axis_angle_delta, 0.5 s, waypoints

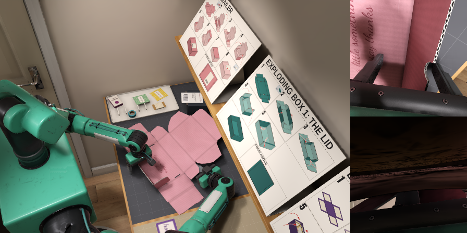R 647 66 17, -14 91 -39, -98 -18 -6, 0. L 411 185 14, 1 0 -100, -99 -12 -1, 89. Base. Camera 141 -590 1335, 32 56 -76, 89 -46 4

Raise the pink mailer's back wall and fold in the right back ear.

right position: -3.4 1.4 3.1; rotation: 0.13 -0.73 0.67 22.4
left position: -0.3 -0.2 -1.1; rotation: -0.05 0.96 -0.28 2.7; gripper: 9.0
base: 0.0 0.0 0.0
